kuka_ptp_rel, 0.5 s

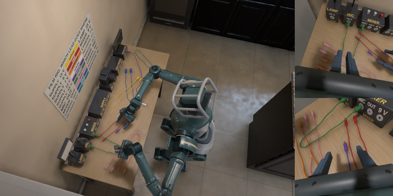R joints 81 18 -87 98 -117 50 27, 494 112 856, 36 61 -70, 87 -50 0, 65. L joints 131 81 -110 128 -101 76 48, 441 329 984, 61 0 -79, 0 -100 0, 12. Torso joints 269. Base. Camera 188 635 2429, 10 -44 -89, -97 -25 2

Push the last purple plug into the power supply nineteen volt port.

R: PTP_REL {A1 -4.26, A2 -5.91, A3 -2.74, A4 -9.68, A5 -2.45, A6 -5.15, A7 -2.94}
R: GRIP(22.1)
L: PTP_REL {A1 -0.03, A2 0.02, A3 -0.02, A4 0.05, A5 -0.06, A6 -0.03, A7 0.04}
